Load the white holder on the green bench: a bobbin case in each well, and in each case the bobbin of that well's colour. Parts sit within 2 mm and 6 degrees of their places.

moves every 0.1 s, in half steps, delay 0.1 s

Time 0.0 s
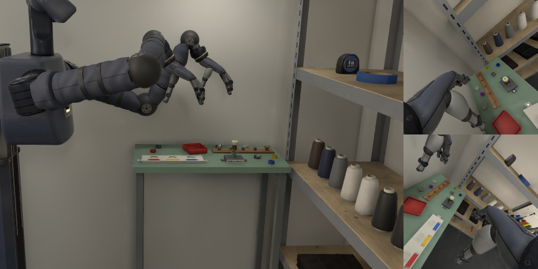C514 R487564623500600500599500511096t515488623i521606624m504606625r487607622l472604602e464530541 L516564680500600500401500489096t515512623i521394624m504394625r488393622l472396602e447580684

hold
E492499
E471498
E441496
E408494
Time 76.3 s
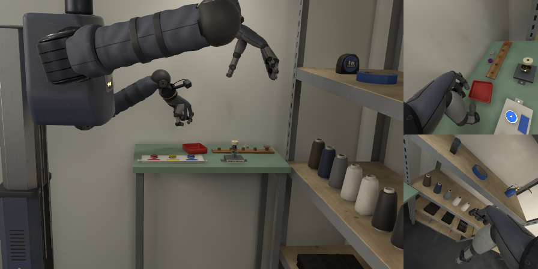C514 R536531553500600500600500506096t515488623i521606624m504606625r487607622l472604602e508498472 L488598671515598492452500412021t516478606i517428607m507456574r490460566l479461560e397586640

hold
hold
hold
hold
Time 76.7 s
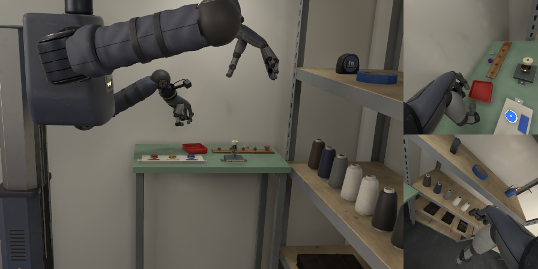C514 R536531554500600500600500506096t515488623i521606624m504606625r487607622l472604602e508498472 L487598671515598492452500412021t516478606i517428607m507456574r490460566l479461560e397586640

hold
hold
hold
hold
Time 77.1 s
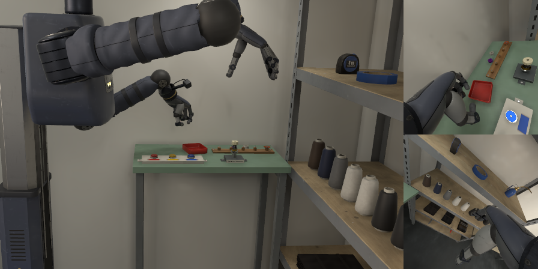C514 R536531553500600500600500506096t515488623i521606624m504606625r487607622l472604602e508498472 L487598671515598492452500412021t516478606i517428607m507456574r490460566l479461560e397586640

done
